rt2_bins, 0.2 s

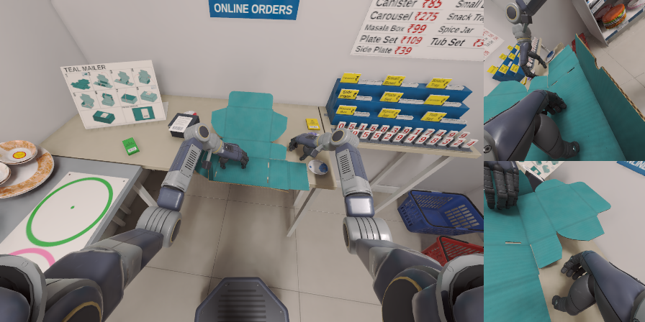R 651 -253 875, 13 9 -99, 82 55 16, 47, tips 15 16 125, 21 78 126, 4 78 125, -12 78 122, -28 80 109. L 581 34 867, 15 0 -99, -7 100 -2, 68, tips 15 -4 124, 21 -87 125, 4 -87 125, -13 -89 121, -28 -91 109. Base. Head 0 50. Camera 105 -1 1470, 64 0 -77, 0 -100 0

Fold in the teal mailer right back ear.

0 132 147 127 127 129 124 139 128 131 128 128 126 128 128 128 128 128 127 128 128 126 128 128 128 128 128 128 128 81 128 128 128 128 128 128 128 128 128 128 128 128 128 128 128 128 128 128 128 128
